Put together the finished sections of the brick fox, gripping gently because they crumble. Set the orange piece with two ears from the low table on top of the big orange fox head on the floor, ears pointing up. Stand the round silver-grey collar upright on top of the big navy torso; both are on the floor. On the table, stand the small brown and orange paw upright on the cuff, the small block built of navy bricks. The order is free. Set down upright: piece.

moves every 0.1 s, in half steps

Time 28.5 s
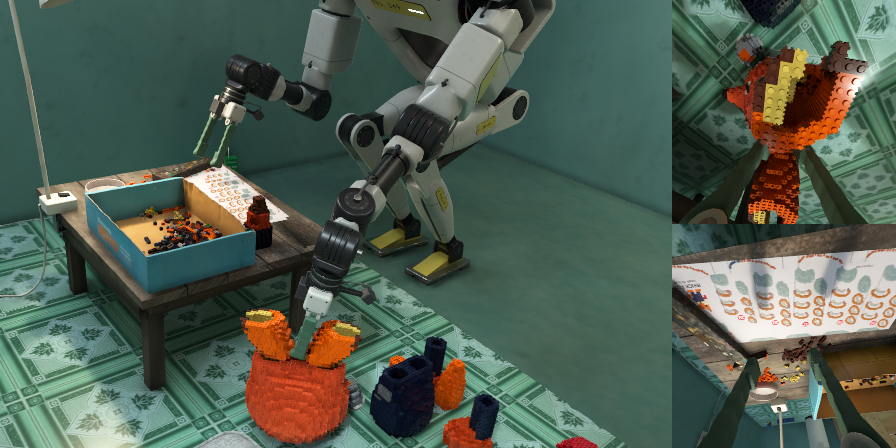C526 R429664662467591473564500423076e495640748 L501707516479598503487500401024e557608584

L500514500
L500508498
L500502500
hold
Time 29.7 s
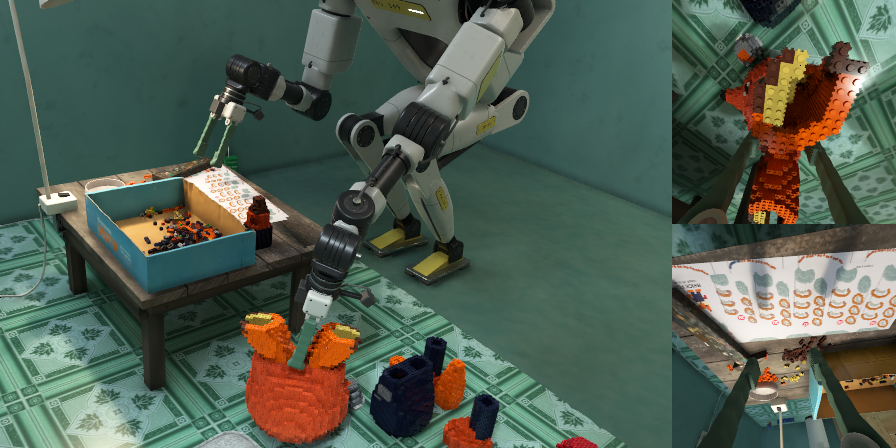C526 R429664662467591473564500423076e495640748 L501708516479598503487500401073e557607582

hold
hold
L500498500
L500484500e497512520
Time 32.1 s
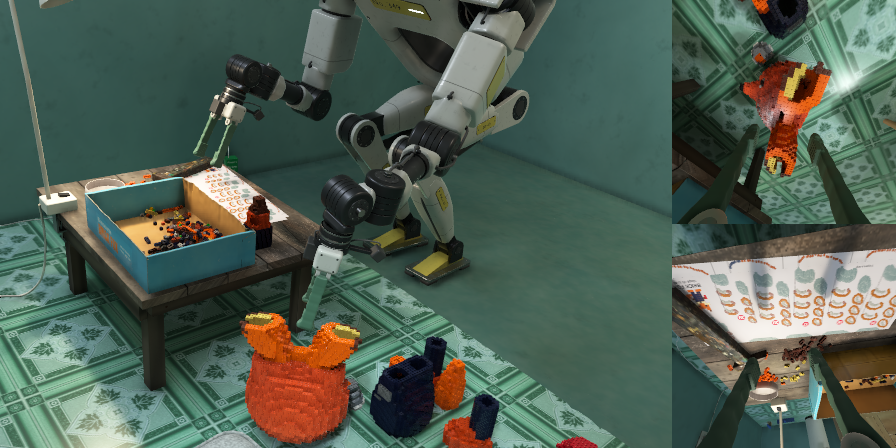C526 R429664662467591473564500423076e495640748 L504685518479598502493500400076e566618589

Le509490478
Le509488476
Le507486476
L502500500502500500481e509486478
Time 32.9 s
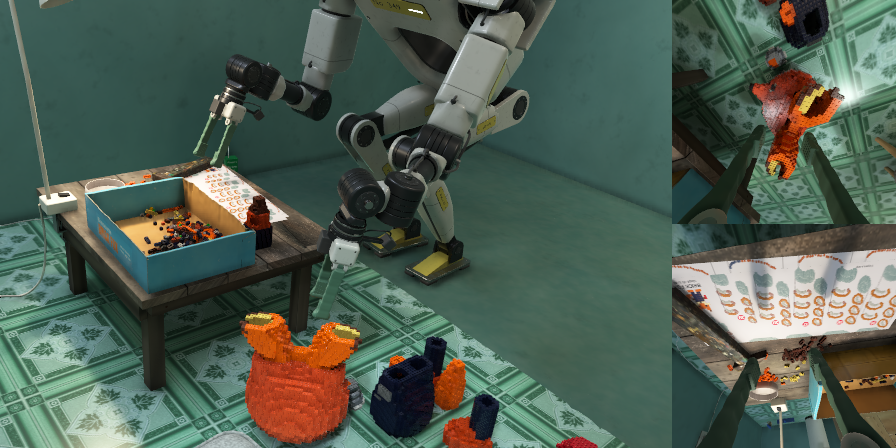C526 R429664662467591473564500423076e495640748 L511683524478598502513504401057e569621591

L546492540508464496500
L546492540508462496500
L544498536508462496500
L542504534510464496500
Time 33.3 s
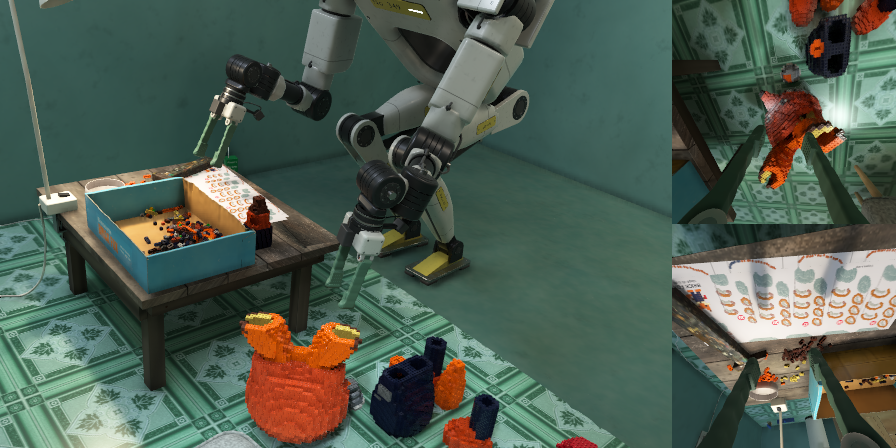C526 R429664662467591473564500423076e495640748 L521682532479598501540509409057e567627606

L536510532510464496500
L531516528508464498500
L533544528504476498500
L535576530502488498500
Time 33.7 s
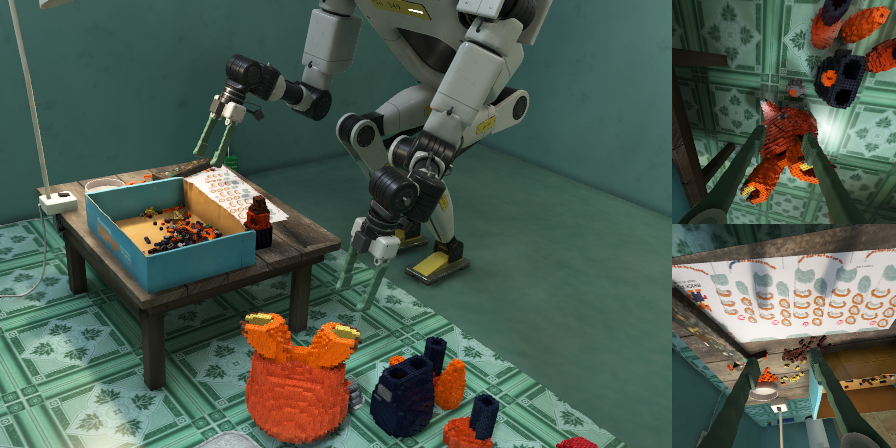C526 R429664662467591473564500423076e495640748 L528689538480598501559513420057e570632615

L527598521
L513606511500496500500e573518484
L508600506
L508590506500498502500
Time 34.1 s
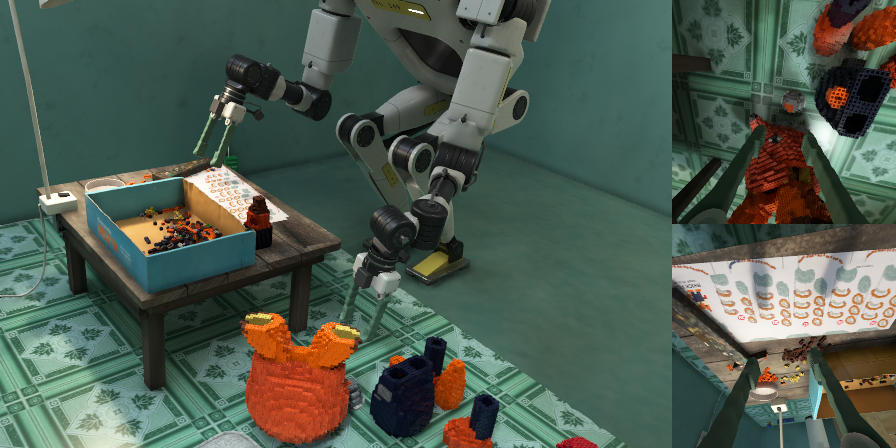C526 R429664662467591473564500423076e495640748 L531711541481598501561513422057e585636613

L504568502500498502500
L502544500
L500522500
hold
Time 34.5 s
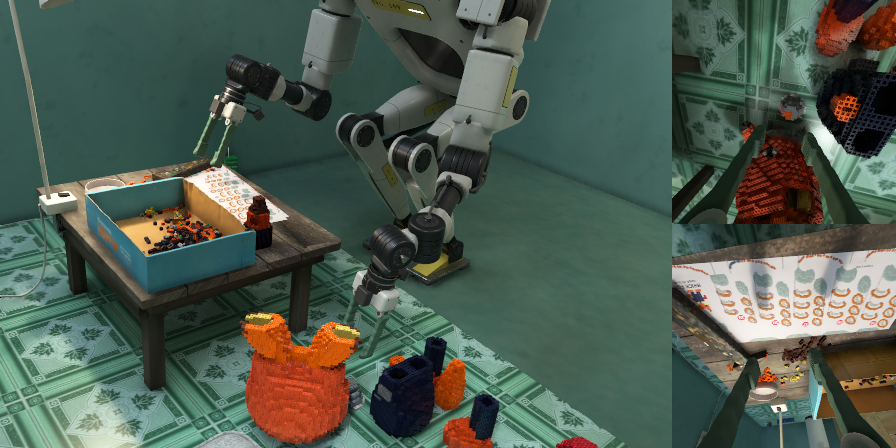C526 R429664662467591473564500423076e495640748 L532720541480598501561513422057e590636610

L500500500
hold
hold
L500512500
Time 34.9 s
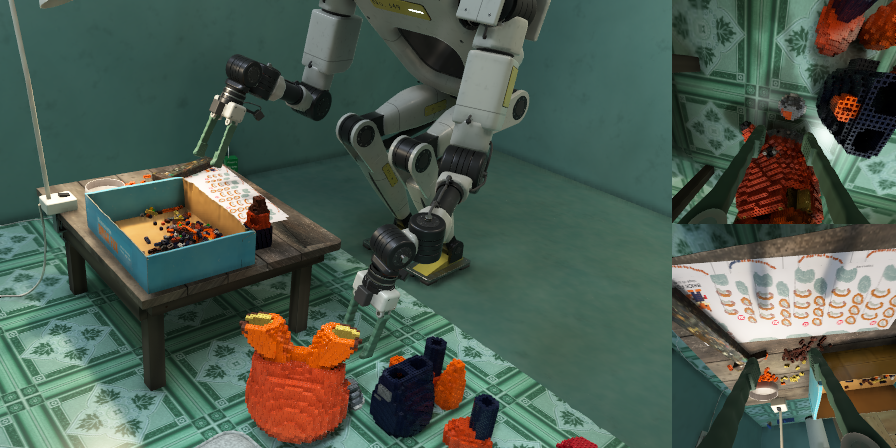C526 R429664662467591473564500423076e495640748 L532720541480598501561513422057e591636610

L500530500
L498552500
L498570500
L500576500
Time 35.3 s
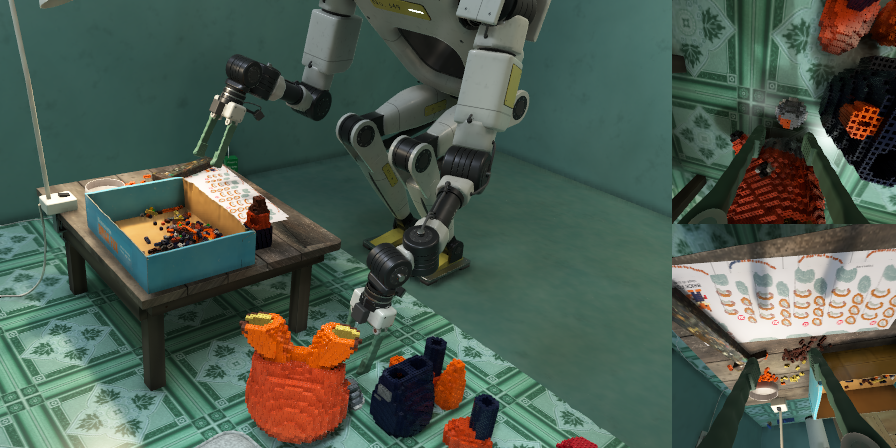C526 R429664662467591473564500423076e495640748 L532733541481598502561514422057e591635606

L500572498
L502558498
L502542500
L500530500
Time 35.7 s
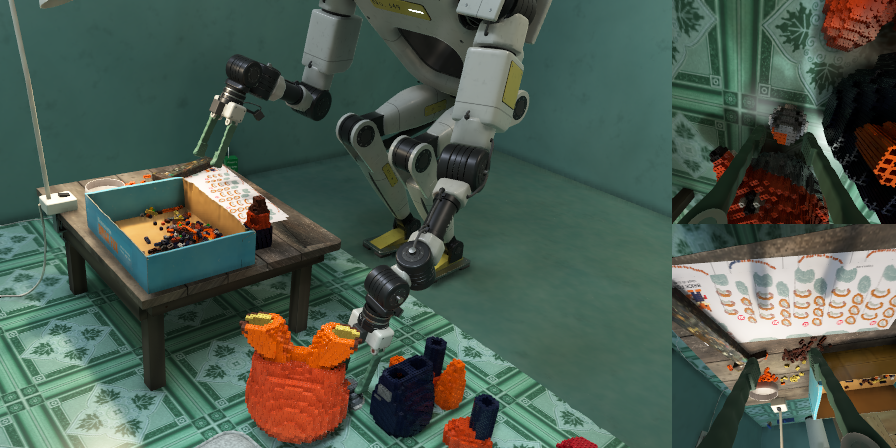C526 R429664662467591473564500423076e495640748 L532745541480598502561514422057e588631599

L500526500
L500516500
L500506500
hold
L500500500500500500474
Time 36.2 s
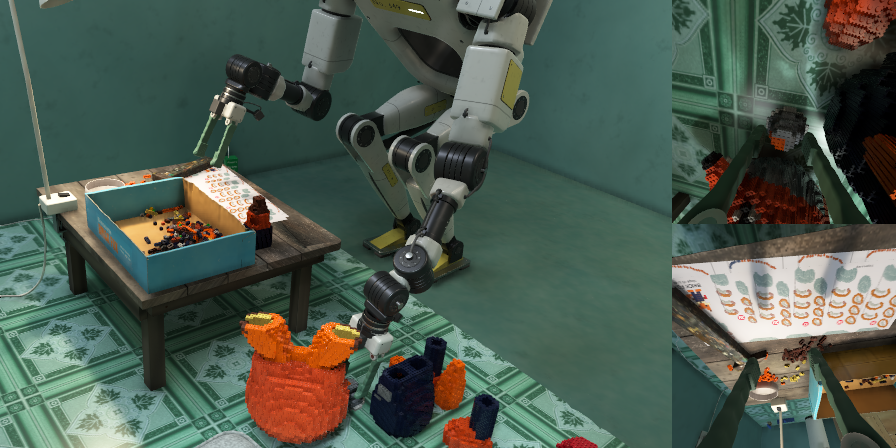C526 R429664662467591473564500423076e495640748 L532748541480598501561513422057e586630596

hold
hold
hold
hold
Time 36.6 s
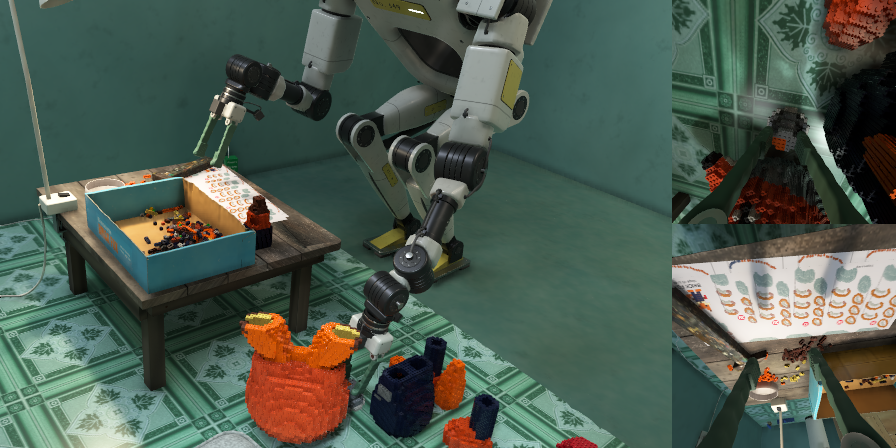C526 R429664662467591473564500423076e495640748 L532748541480598501561513422034e586630596

hold
hold
L500490500
L500476500
L498464500
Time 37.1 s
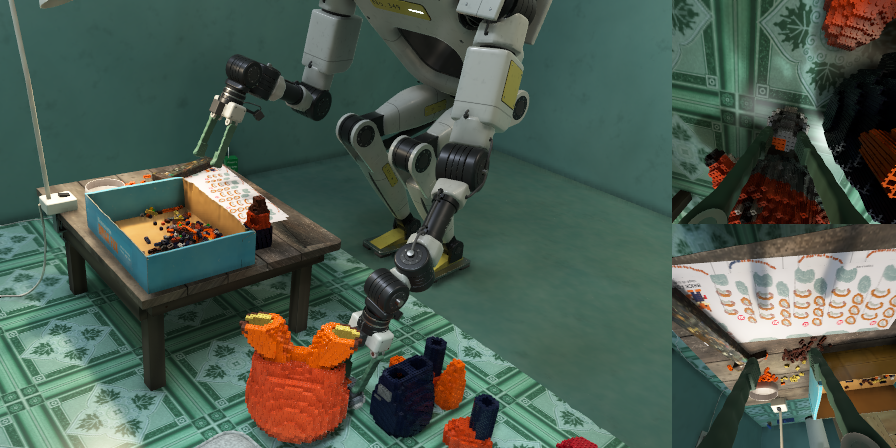C526 R429664662467591473564500423076e495640748 L532745541480598501562513422034e588631598

L498456500
L500462500
L502472500
L500484500
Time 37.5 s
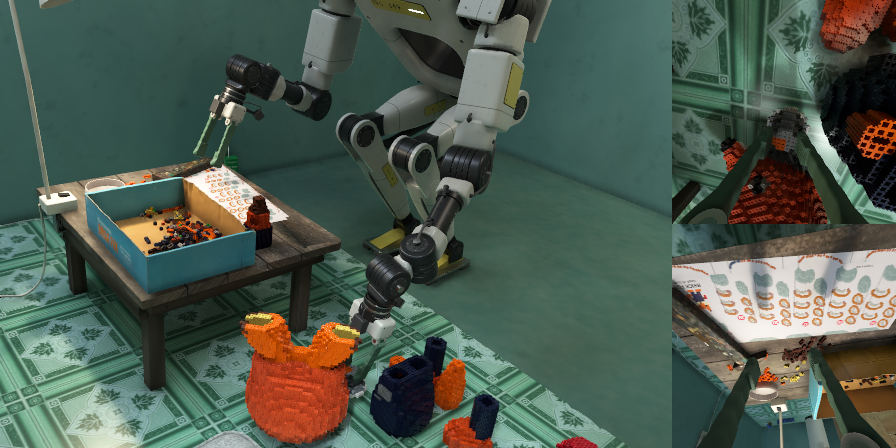C526 R429664662467591473564500423076e495640748 L532737541480598501561513422034e591634603

hold
hold
hold
L500484500
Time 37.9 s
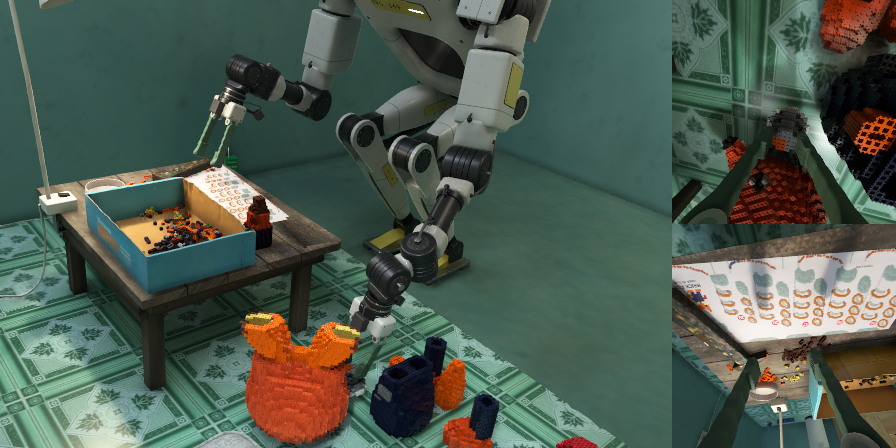C526 R429664662467591473564500423076e495640748 L532736541480598501561513422034e591634603

L500464500
L500442500
L498422500
L500406500502500500500
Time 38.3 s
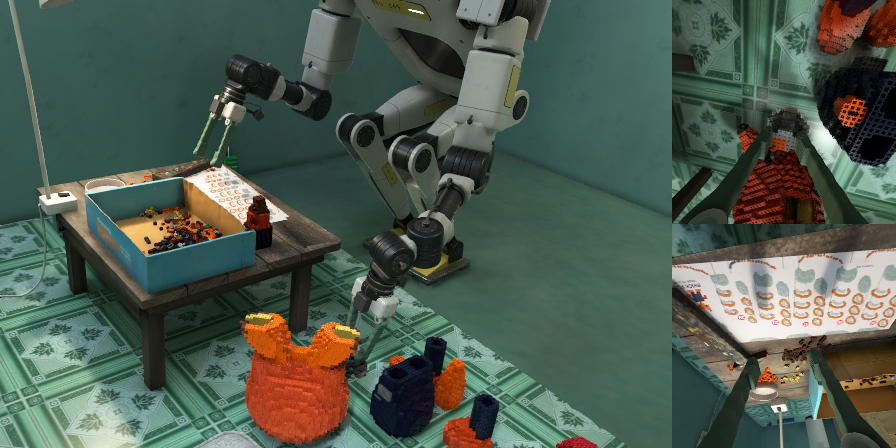C526 R429664662467591473564500423076e495640748 L532721541480598501561513422034e592636609

L506402496
L531414484
L560434471
L578454462
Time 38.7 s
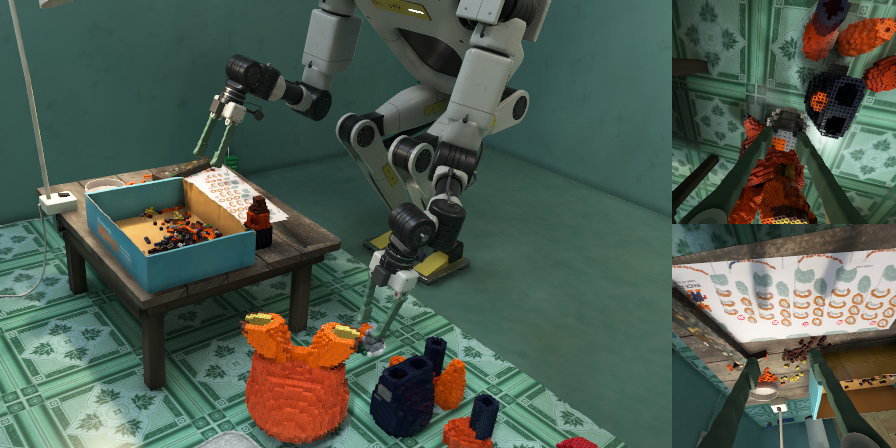C526 R429664662467591473564500423076e495640748 L541704537479598501561514422034e585636614

L584468456
L582476458
L572478464
L551482475
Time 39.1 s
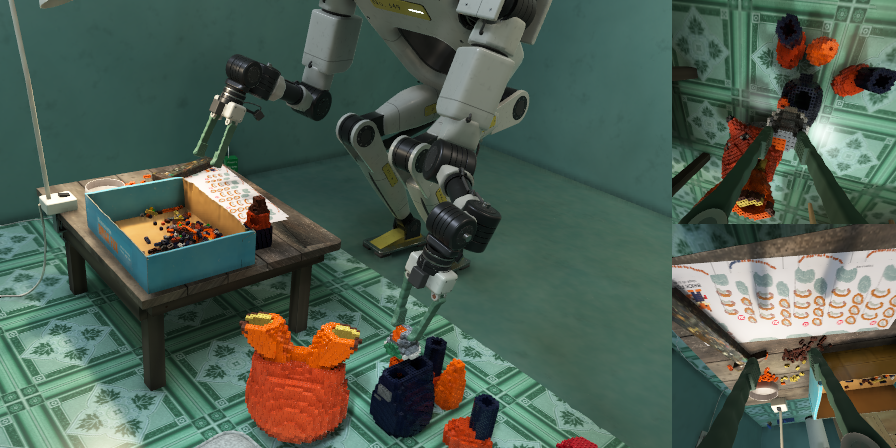C526 R429664662467591473564500423076e495640748 L558699529479598502561514422034e582634609

L533490484
L516496491
hold
hold
hold
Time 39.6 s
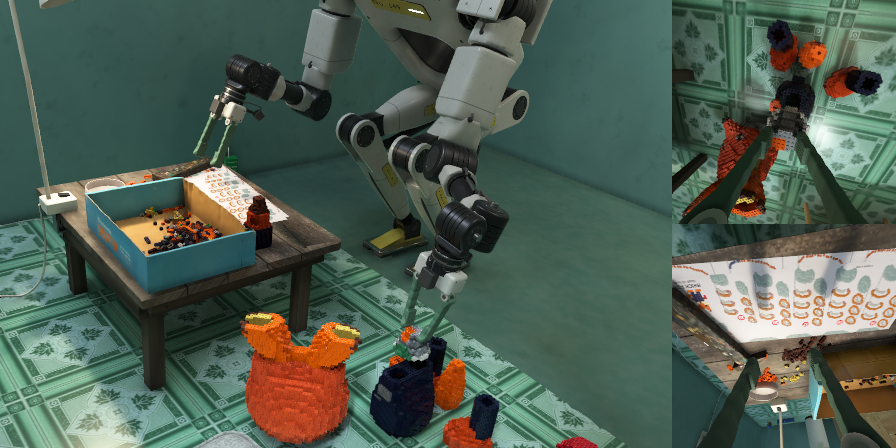C526 R429664662467591473564500423076e495640748 L561698527480598502561514422034e582633607

L500514500
L500528500
L500540500
L500542498
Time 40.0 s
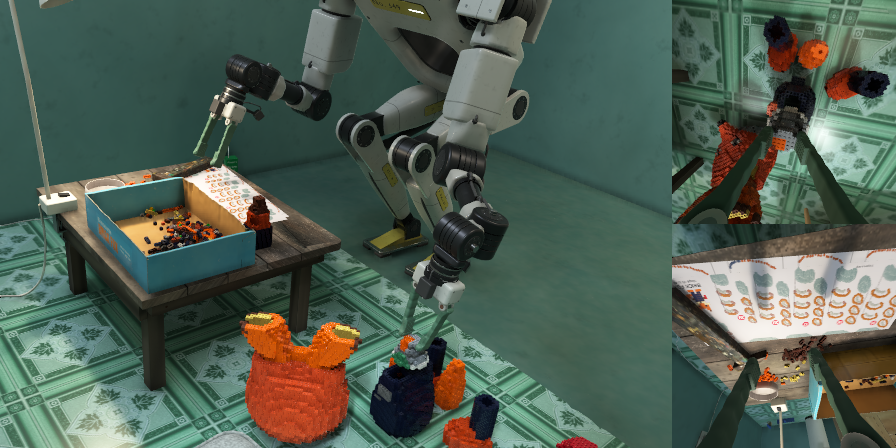C526 R429664662467591473564500423076e495640748 L561705527481598502561514422034e587634606

L500534500
L500524500
L500518500
L500516500
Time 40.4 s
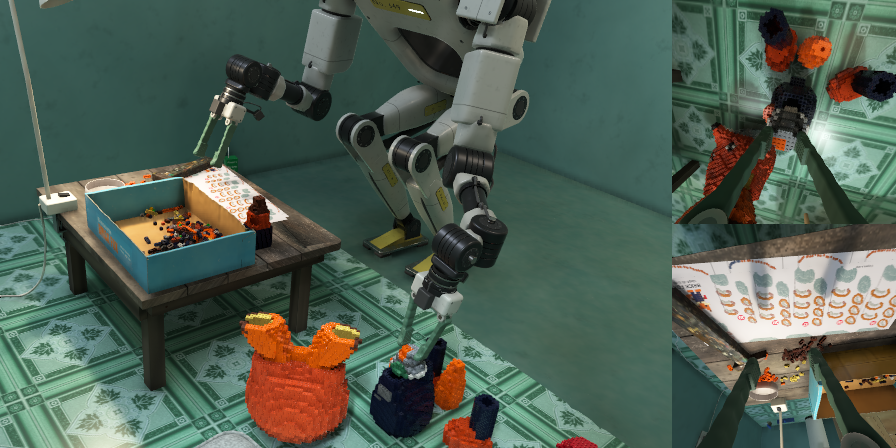C526 R429664662467591473564500423076e495640748 L561710527480598502561514422034e592635606

hold
hold
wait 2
L500500500500500500523
hold
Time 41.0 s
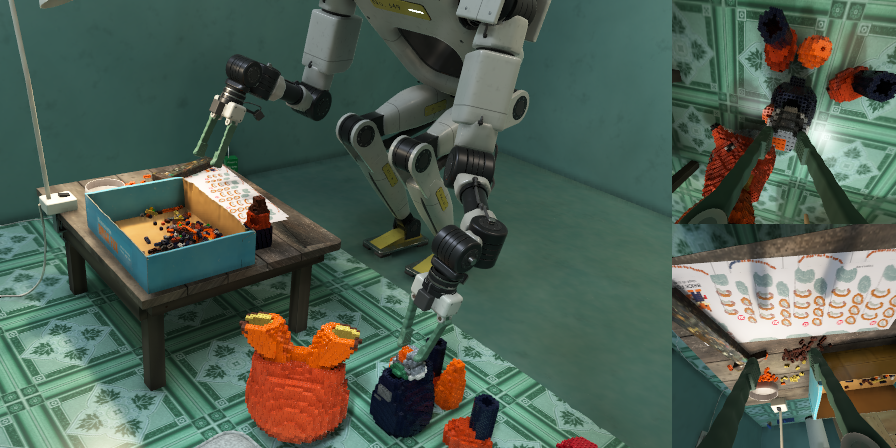C526 R429664662467591473564500423076e495640748 L561710527480598502561514422034e593635606

hold
hold
hold
hold
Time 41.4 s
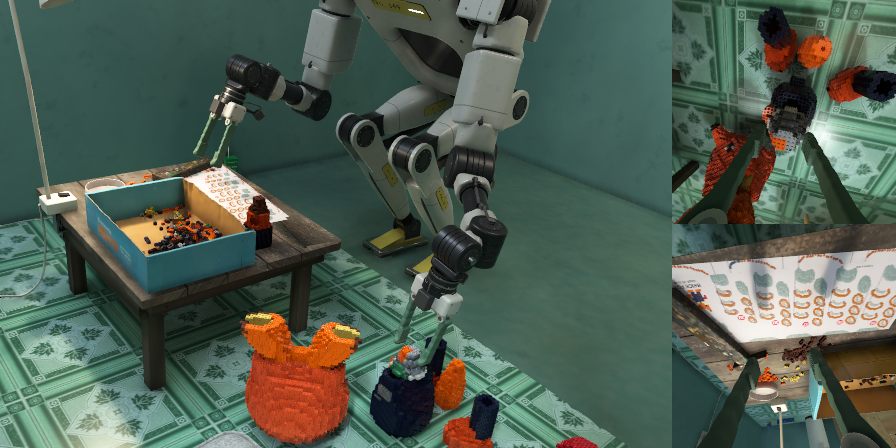C526 R429664662467591473564500423076e495640748 L561710527480598502561514422057e593635606

L500496500
L500482500
L500464500
L500440500
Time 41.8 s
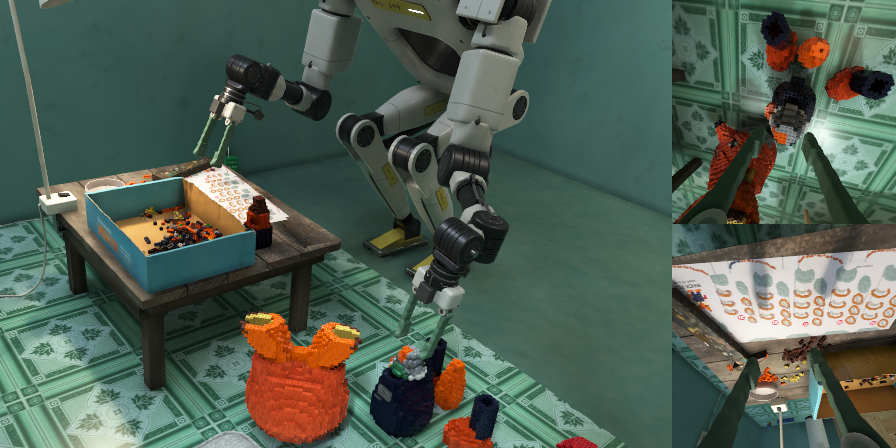C526 R429664662467591473564500423076e495640748 L561705527480598501561514422057e590635607

L498420500
L498412500
L500418500
L500438502
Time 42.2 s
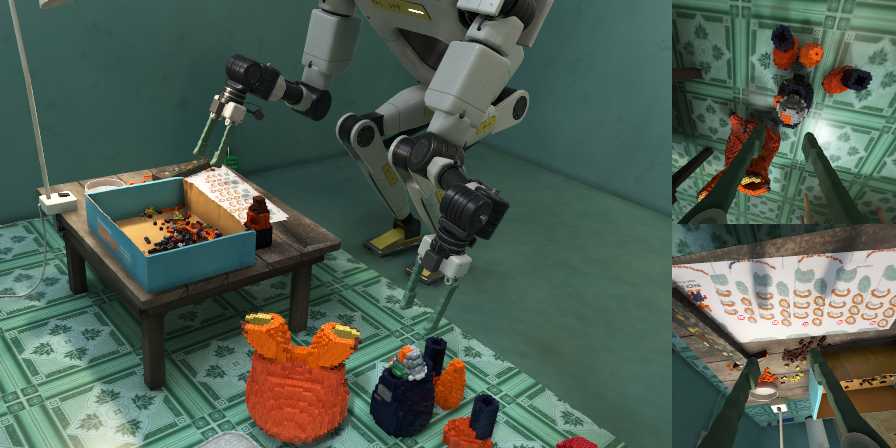C526 R429664662467591473564500423076e495640748 L561687527479598501562514422057e573630607

L500460502
L500480500
hold
hold
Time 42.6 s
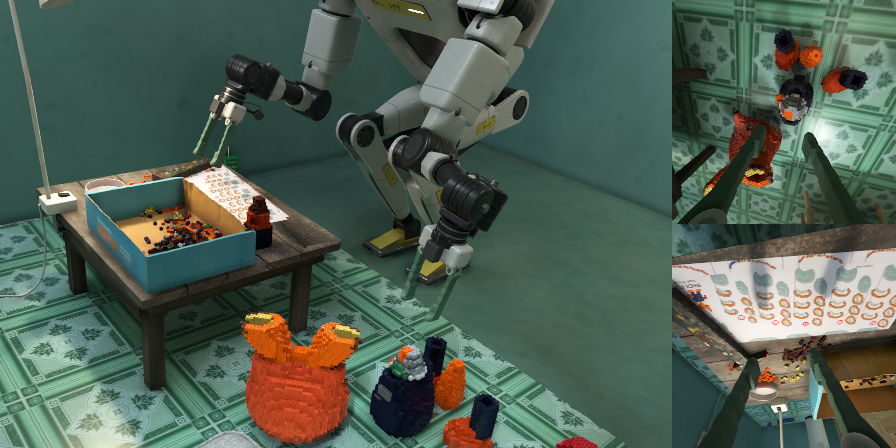C526 R429664662467591473564500423076e495640748 L561683527480598502561514422057e568628607

hold
hold
hold
hold
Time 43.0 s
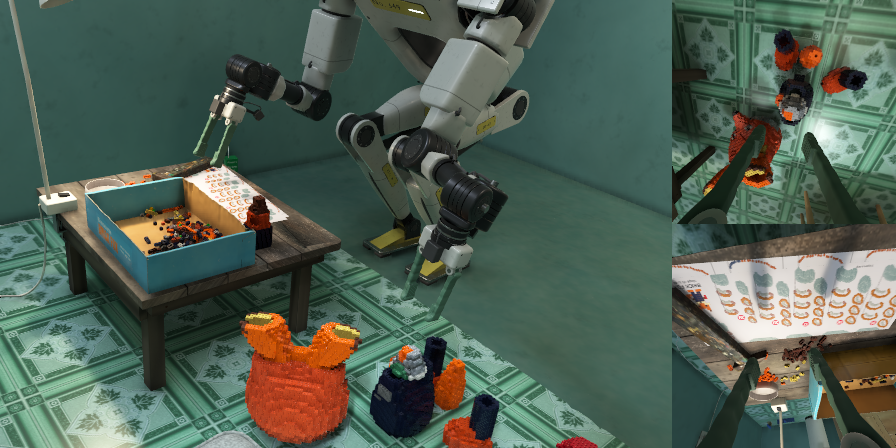C526 R429664662467591473564500423076e495640748 L561683527480598502561514422057e568628607

hold
hold
hold
hold
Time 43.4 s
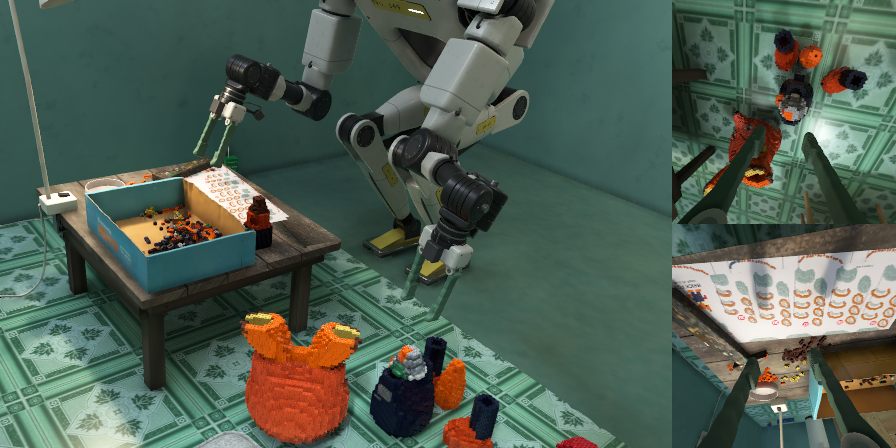C526 R429664662467591473564500423076e495640748 L561683527480598502561514422057e568628607

done
